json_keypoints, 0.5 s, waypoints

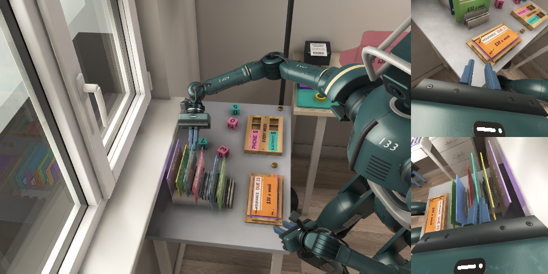R 527 -385 149, 31 77 -56, 90 -43 -9, 2. L 341 -23 70, 21 -80 -57, -97 -26 0, 25. Base. Camera 730 650 1161, -17 -72 -68, -96 28 -5
{"right": {"points": [489.9, -477.4, 216.0, 517.0, -380.4, 149.8, 536.9, -389.9, 147.8]}, "left": {"points": [315.1, 72.8, 138.0, 319.1, -28.6, 70.1, 362.5, -16.8, 70.0]}, "base": [0.0, 0.0, 0.000]}

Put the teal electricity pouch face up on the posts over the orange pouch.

{"right": {"points": [478.0, -471.0, 284.1, 497.9, -371.5, 219.2, 515.4, -380.2, 214.4]}, "base": [-0.1, -0.1, 0.000]}
